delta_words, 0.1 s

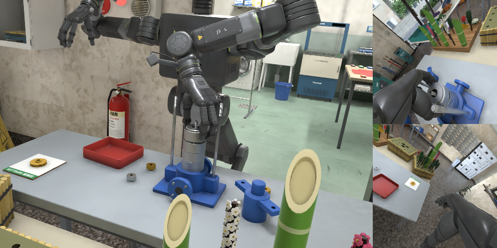R -377 132 1250, 0 100 0, -50 0 -86, 96, tips 15 -12 123, 21 106 124, 4 106 125, -13 107 122, -28 104 102. L 46 282 805, 0 100 0, -59 0 80, 53, tips 15 -14 124, 24 -82 125, 6 -81 125, -10 -40 60, -21 -40 54. Base. Camera 455, 2 31 95, 100 -7 0

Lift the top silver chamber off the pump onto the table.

R right 0 L up 21 close 15t502478496i499512498m500510498r500499497l500499498 B500500500
